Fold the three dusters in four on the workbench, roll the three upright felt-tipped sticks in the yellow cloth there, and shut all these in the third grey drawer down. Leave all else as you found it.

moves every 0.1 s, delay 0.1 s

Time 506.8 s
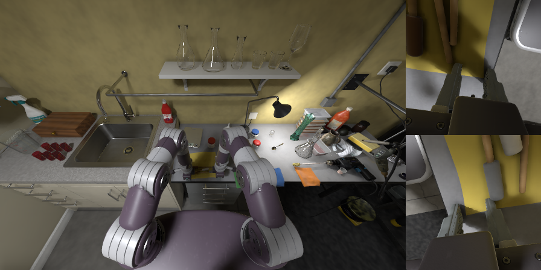C548 R527724354500600506500494600035e530599333 L476724350500600506500506400033e471599332 E500548

hold
R500502499500500500494 L500502499500500500496
hold
hold
L500501500
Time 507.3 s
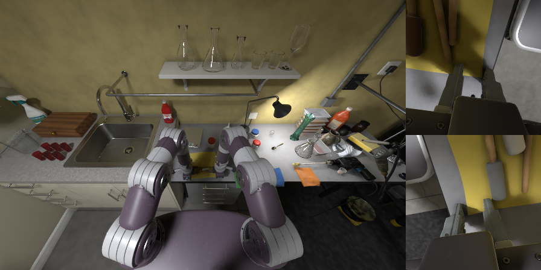C548 R527724353500600505500495600029e530599334 L476724350500600506500506400029e471599332 E500548

R500502502501500500496 L500501500500500500496
hold
hold
R500501503502500500495 L500501500500500500496
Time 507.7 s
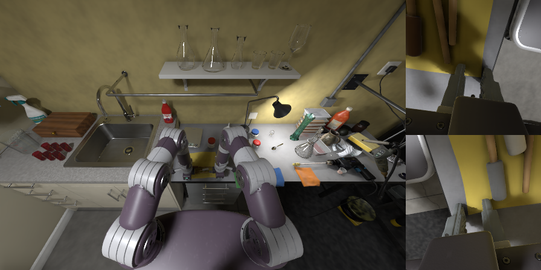C548 R527724353500600505500495600026e530599334 L476724351500600506500506400025e471599332 E500548

hold
hold
hold
hold
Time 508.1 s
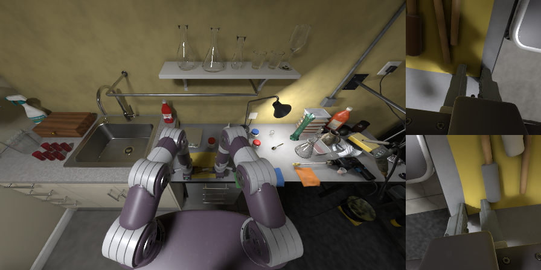C548 R527724353500600505499495600021e529599333 L476724350500600505500505400021e471599332 E500548

R500501503501500500496 L500501500501500500496
hold
hold
hold
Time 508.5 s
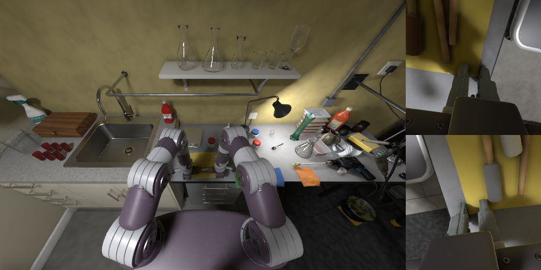C548 R527724353500600505499495600018e529599333 L476724350500600506500506400017e471599331 E500548

R501501501501500500495 L500501500500500500496
hold
hold
hold
